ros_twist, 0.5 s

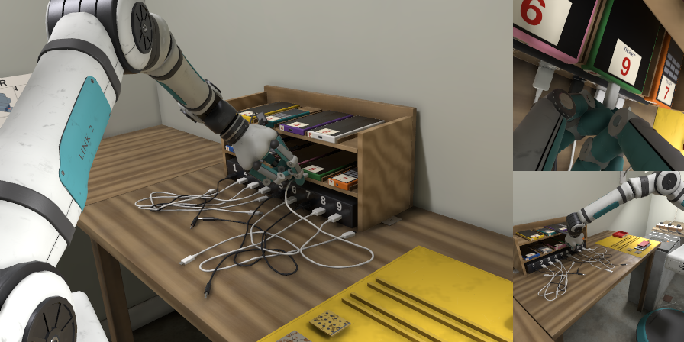R 633 439 80, 62 -32 -71, -31 -94 15, 3, tips 0 -2 138, -21 7 90, 4 13 148, 13 3 116, 10 -9 115. Base. Camera 103 -381 459, 45 83 -34, 86 -50 -7

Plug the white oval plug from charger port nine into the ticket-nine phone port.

twist: {linear: {x: -0.007, y: -0.001, z: 0.002}, angular: {x: 0.27, y: 0.04, z: 0.01}}
gripper: {position: 0.000}
thumb: {thumb_x: 0.000, thumb_y: 0.000, thumb_z: 0.000}
index: {index_x: 0.000, index_y: 0.000, index_z: 0.000}
middle: {middle_x: 0.000, middle_y: 0.000, middle_z: 0.000}
ring: {ring_x: -0.005, ring_y: -0.011, ring_z: -0.013}
little: {little_x: 0.005, little_y: 0.011, little_z: -0.013}
cmd_vel: {linear: {x: 0.000, y: 0.000}, angular: {z: 0.000}}
